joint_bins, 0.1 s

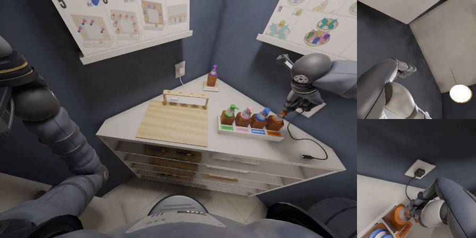R joints 129 74 -128 116 -114 103 -63, 445 -460 1033, 2 0 -100, 15 -99 1, 0, tips 16 44 123, 25 49 125, 6 47 123, -10 42 56, -22 41 51. L joints 30 12 8 141 -29 1 111, 339 224 1435, 32 -63 71, 21 -68 -70, 96, tips 15 12 123, 21 -106 124, 4 -106 125, -13 -107 122, -28 -104 102. Torso joints 689. Camera 121 1 1394, 62 -3 -78, -4 -100 0

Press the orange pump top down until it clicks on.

130 129 130 128 129 131 126 0 128 128 128 128 128 128 128 128 128 128 128 128 128 128 128 128 128 128 129 128 128 128 255 128 128 128 128 128 128 128 128 128 128 128 128 128 128 128 128
